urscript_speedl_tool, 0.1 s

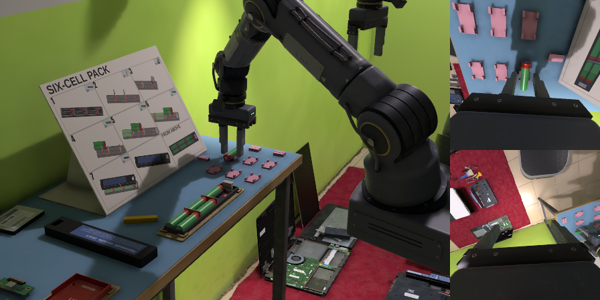R 357 392 1630, 0 100 0, -70 0 -72, 110. L 18 614 1534, 0 100 0, -88 0 48, 34. Base. Camera 637, 0 37 93, 100 0 0

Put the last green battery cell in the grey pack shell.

speedl(in_tool([0.000, 0.000, 0.000, 0.00, 0.00, 0.00]), a=5) # right
rq_move(0) # right
speedl(in_tool([0.000, 0.000, 0.000, -0.02, 0.04, 0.00]), a=5) # left
rq_move(176) # left
set_base([0.000, 0.000, 0.00])
